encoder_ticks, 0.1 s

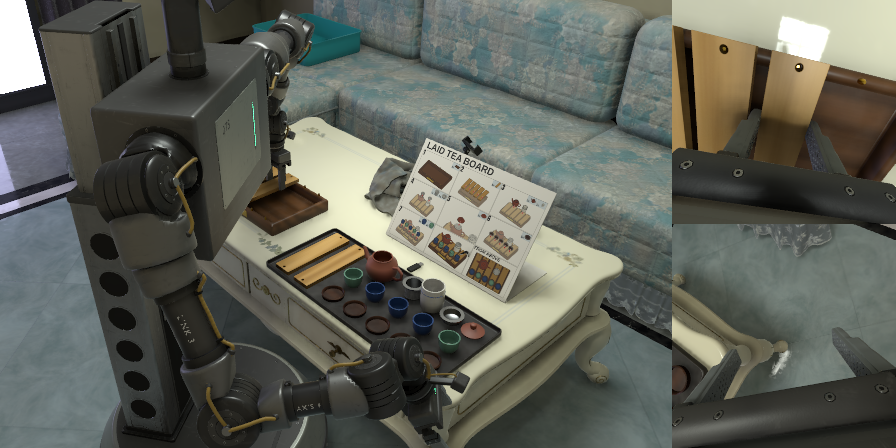R joints 19 16 -17 95 -60 -67 74, 559 -189 547, 47 14 -87, 13 -99 -9, 110. L joints -5 90 -109 83 23 6 -34, -31 706 506, 0 0 -100, 80 -60 0, 53. Torso joints 545. Base. Camera 522 -1008 1505, -17 82 -54, 98 21 0
2263,2227,1859,3129,1362,1285,2895,110,1996,3068,812,2990,2314,2117,1664,53,545,0,0,2048

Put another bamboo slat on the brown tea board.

2263,2227,1858,3129,1363,1285,2895,110,1996,3068,813,2991,2313,2116,1669,45,545,0,0,2048
